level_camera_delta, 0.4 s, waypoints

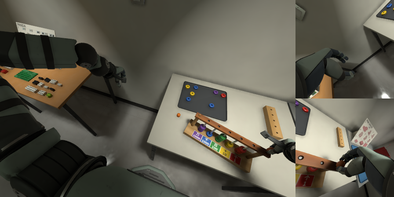R 501 513 112, 0 100 0, 90 0 44, 14, tips 13 24 104, 20 52 105, 5 51 105, -9 36 47. L -137 453 429, 0 100 1, -22 1 -97, 38, tips 13 -14 104, 20 -64 106, 5 -65 105, -8 -34 55. Base. Head 21 54. Camera 693, 0 81 58, 100 0 0

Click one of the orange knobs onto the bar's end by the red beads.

R501508498500500500486t501512497i499493498m500495498r500500500 L500500500500500500501t500500500m500500500r500501499 B500500500 E499500
